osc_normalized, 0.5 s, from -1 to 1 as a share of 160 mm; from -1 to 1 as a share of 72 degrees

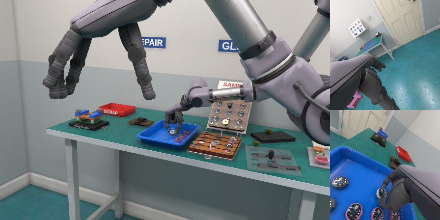R 502 -530 29, 0 0 -100, 80 -59 0, 12, tips 13 27 124, 22 64 126, 5 43 71, -11 40 63, -27 37 57. L 579 259 347, 0 0 -100, -100 0 0, 96, tips 15 12 123, 26 -105 124, 5 -106 125, -16 -106 122, -40 -102 103. Base. Camera 475 636 421, 6 -97 -25, -100 -7 4

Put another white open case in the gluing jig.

[-0.462, 0.207, 0.236, 0.001, 0.001, 0.031, 1.00, 0.005, 0.006, -0.003, 0.000, -0.008, -0.003, 0.000, 0.000, -0.026, -0.001, 0.003, -0.026, 0.000, 0.003, -0.017, 0.000, 0.000, 0.000, 0.000, 0.000, 0.000, -1.00, 0.000, 0.000, 0.000, 0.000, 0.000, 0.000, 0.000, 0.000, 0.000, 0.000, 0.000, 0.000, 0.000, 0.000, 0.000, 0.000, 0.000, 0.000]
